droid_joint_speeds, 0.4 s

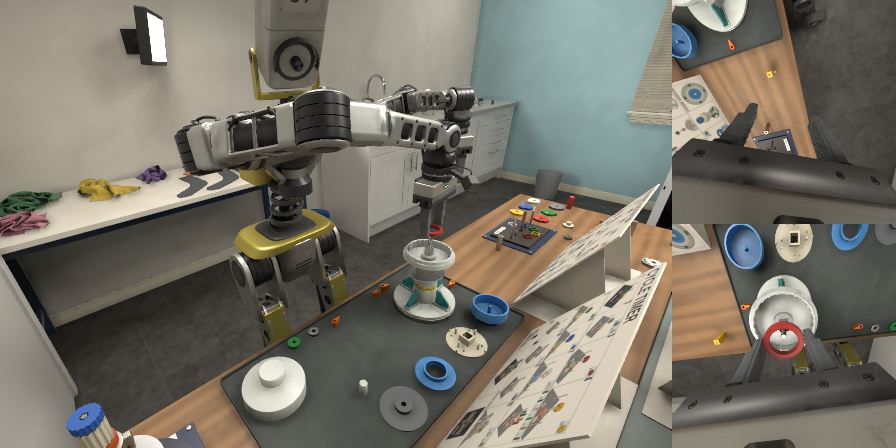R joints 105 -15 -104 76 -71 76 -98, 357 157 229, 0 0 -100, 9 -100 0, 51. L joints 78 107 -68 132 -80 95 -92, 251 401 276, 1 0 -100, -87 49 -1, 70. Torso joints 457. Base. Camera 728 -448 578, -69 58 -44, 66 75 -3

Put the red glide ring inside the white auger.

[-0.07, -0.05, -0.06, -0.04, -0.04, -0.02, 0.00, 0.63, 0.00, 0.00, 0.00, 0.00, 0.00, 0.00, 0.00, 0.37, 0.000, 0.000, 0.000, 0.000]
